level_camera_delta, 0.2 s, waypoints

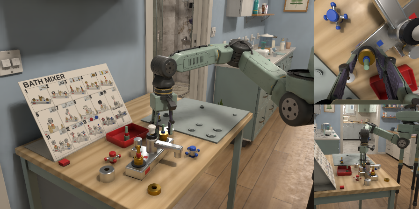R 24 423 880, 0 100 0, -92 0 -38, 46. Base. Camera 495, 0 34 94, 100 0 0

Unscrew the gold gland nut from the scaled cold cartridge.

R501500500500509501482
